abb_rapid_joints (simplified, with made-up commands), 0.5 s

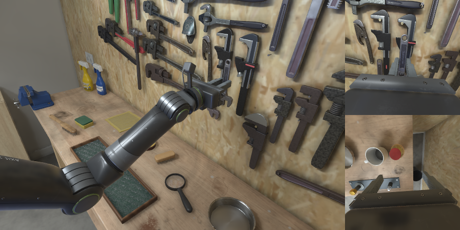R joints 48 11 68 13 -115 8, 641 -234 219, 0 0 -100, 0 -100 0, 110. L joints 38 13 85 -5 -30 -162, 792 262 429, 100 2 6, 2 -100 0, 19. Torso joints 915. Camera 271 -99 669, 57 65 -50, 76 -65 1
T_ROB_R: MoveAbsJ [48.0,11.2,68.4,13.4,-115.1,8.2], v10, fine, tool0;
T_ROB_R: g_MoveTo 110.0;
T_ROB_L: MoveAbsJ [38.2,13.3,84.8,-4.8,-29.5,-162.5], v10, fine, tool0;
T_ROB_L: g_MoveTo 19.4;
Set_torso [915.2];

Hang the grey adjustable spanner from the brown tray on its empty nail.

T_ROB_R: MoveAbsJ [48.0,11.1,68.5,13.4,-115.1,8.2], v10, fine, tool0;
T_ROB_L: MoveAbsJ [44.9,7.0,78.2,-12.7,-30.1,-160.4], v150, fine, tool0;
T_ROB_L: g_MoveTo 0.0;
